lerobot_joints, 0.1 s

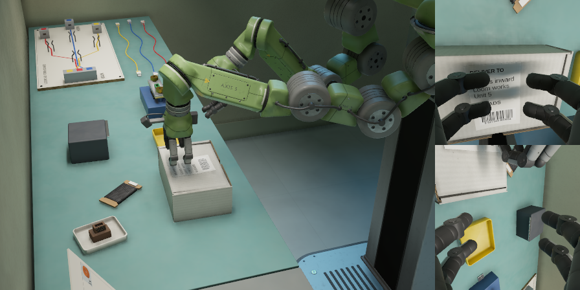R joints -13 -28 86 80 27 -115 49, 566 -134 200, 71 -3 -71, 71 -3 71, 79, tips 19 -48 147, 18 47 146, -18 47 147, -18 -47 147. L joints -15 44 48 15 58 -131 153, 652 -6 119, 1 -20 -98, -6 -98 20, 36, tips 18 26 131, 18 -26 130, -18 -26 130, -18 26 130. Torso joints 597. Base. Camera 901 1200 891, -24 -82 -52, -96 29 0
{"right_j1.pos": -13.2, "right_j2.pos": -27.9, "right_j3.pos": 85.7, "right_j4.pos": 80.2, "right_j5.pos": 27.2, "right_j6.pos": -115.0, "right_j7.pos": 48.6, "right_grip.pos": 62, "right_thumb_x.pos": 18.7, "right_thumb_y.pos": -47.6, "right_thumb_z.pos": 146.8, "right_index_x.pos": 18.4, "right_index_y.pos": 47.2, "right_index_z.pos": 146.5, "right_middle_x.pos": -18.4, "right_middle_y.pos": 46.9, "right_middle_z.pos": 146.6, "right_ring_x.pos": -18.4, "right_ring_y.pos": -47.2, "right_ring_z.pos": 146.8, "left_j1.pos": -15.3, "left_j2.pos": 44.5, "left_j3.pos": 48.1, "left_j4.pos": 15.5, "left_j5.pos": 58.4, "left_j6.pos": -130.6, "left_j7.pos": 152.5, "left_grip.pos": 29, "left_thumb_x.pos": 18.1, "left_thumb_y.pos": 26.2, "left_thumb_z.pos": 131.0, "left_index_x.pos": 18.4, "left_index_y.pos": -26.0, "left_index_z.pos": 130.4, "left_middle_x.pos": -18.4, "left_middle_y.pos": -25.8, "left_middle_z.pos": 130.3, "left_ring_x.pos": -18.4, "left_ring_y.pos": 25.8, "left_ring_z.pos": 130.4, "t1.pos": 597.5, "forward.pos": 0.0, "left.pos": 0.0, "turn_left.pos": 0.0}

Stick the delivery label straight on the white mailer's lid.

{"right_j1.pos": -13.4, "right_j2.pos": -27.8, "right_j3.pos": 85.5, "right_j4.pos": 80.2, "right_j5.pos": 26.8, "right_j6.pos": -114.8, "right_j7.pos": 48.7, "right_grip.pos": 62, "right_thumb_x.pos": 18.6, "right_thumb_y.pos": -48.0, "right_thumb_z.pos": 146.6, "right_index_x.pos": 18.4, "right_index_y.pos": 47.1, "right_index_z.pos": 146.5, "right_middle_x.pos": -18.4, "right_middle_y.pos": 46.9, "right_middle_z.pos": 146.7, "right_ring_x.pos": -18.4, "right_ring_y.pos": -47.3, "right_ring_z.pos": 147.0, "left_j1.pos": -17.6, "left_j2.pos": 46.7, "left_j3.pos": 45.0, "left_j4.pos": 14.4, "left_j5.pos": 52.2, "left_j6.pos": -131.5, "left_j7.pos": 154.0, "left_grip.pos": 29, "left_thumb_x.pos": 18.1, "left_thumb_y.pos": 25.7, "left_thumb_z.pos": 130.8, "left_index_x.pos": 18.4, "left_index_y.pos": -26.4, "left_index_z.pos": 130.6, "left_middle_x.pos": -18.4, "left_middle_y.pos": -26.1, "left_middle_z.pos": 130.3, "left_ring_x.pos": -18.4, "left_ring_y.pos": 25.6, "left_ring_z.pos": 130.6, "t1.pos": 597.5, "forward.pos": -0.1, "left.pos": 0.0, "turn_left.pos": 0.0}
